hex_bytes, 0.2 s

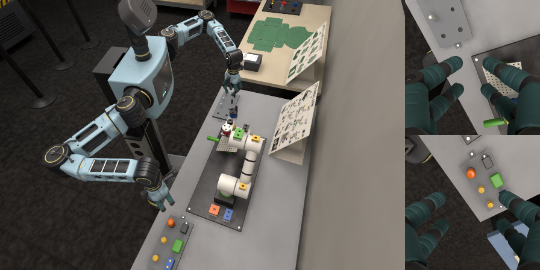R -202 821 325, 0 100 0, 61 0 -79, 58, tips 18 -37 131, 19 37 131, -19 37 131, -19 -37 131. L 114 889 977, -1 100 1, 75 2 -66, 21, tips 18 19 131, 19 -19 131, -19 -19 131, -19 18 131. Base. Camera 1896, -5 80 60, 100 6 0

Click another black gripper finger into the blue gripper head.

8058028008008008007AF8008008008008008008008008008008008009497299C77FF7F7802CEA800800800800800800800800800800800800800800800
